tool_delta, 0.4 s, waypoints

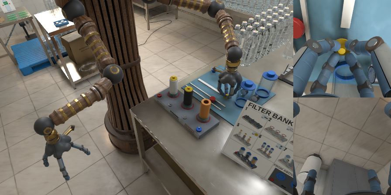R -505 931 532, 0 100 0, 27 0 -96, 195, tips 0 -110 179, 109 0 179, 0 109 179, -109 0 179. L 442 883 910, 5 100 -6, 4 5 100, 23, tips 0 21 179, 18 0 180, 0 -21 179, -22 0 180. Base. Camera 924, -6 69 72, 100 8 0

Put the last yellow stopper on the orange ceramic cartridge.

R500500500500500500500m500500500 L499499489500500500477t500493498i494500496m500509497r513500495 B500500500
